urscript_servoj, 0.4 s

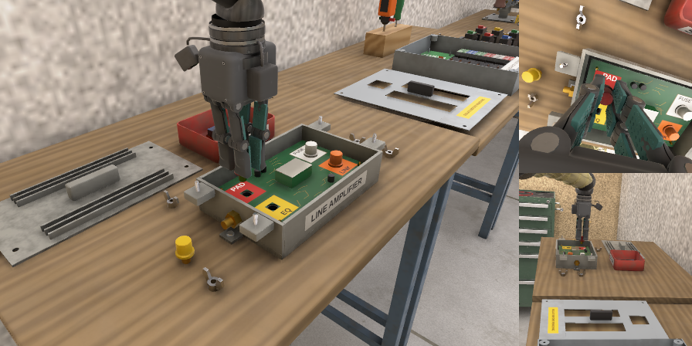R joints 128 36 58 102 -62 -78 66, 730 -142 87, 0 0 -100, -21 -98 0, 14. Torso joints 453. Camera 466 253 352, 44 -73 -52, -86 -51 -1
servoj([2.2427, 0.6355, 1.0152, 1.7797, -1.0754, -1.3671, 1.1513])
rq_move(223)
set_torso([0.453])

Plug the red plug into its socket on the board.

servoj([2.2413, 0.6400, 1.0102, 1.7993, -1.0763, -1.3569, 1.1626])
rq_move(255)
